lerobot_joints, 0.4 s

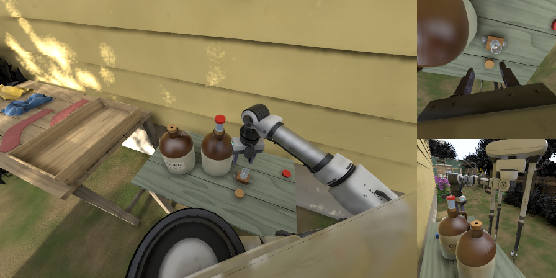R joints 106 92 -85 127 -83 96 -145, 505 -252 190, -8 3 -100, -23 -97 -1, 56. Torso joints 598. Camera 245 -23 687, 63 -19 -75, -29 -96 0
{"j1.pos": 106.1, "j2.pos": 92.0, "j3.pos": -85.4, "j4.pos": 127.0, "j5.pos": -82.5, "j6.pos": 96.1, "j7.pos": -145.3, "grip.pos": 51, "t1.pos": 598.5}

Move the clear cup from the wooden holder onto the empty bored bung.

{"j1.pos": 107.1, "j2.pos": 88.3, "j3.pos": -93.6, "j4.pos": 123.0, "j5.pos": -91.4, "j6.pos": 92.4, "j7.pos": -155.8, "grip.pos": 51, "t1.pos": 598.5}
